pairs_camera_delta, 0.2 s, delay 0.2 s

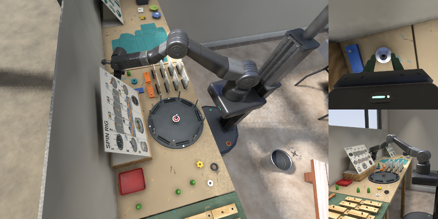R -334 -208 1094, -32 48 81, -11 -87 48, 44. Base. Camera 917, 2 -47 -88

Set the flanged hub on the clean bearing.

position x=-1 y=+10 z=+20 | base forward=+0 left=+0 turn_left=+0.0
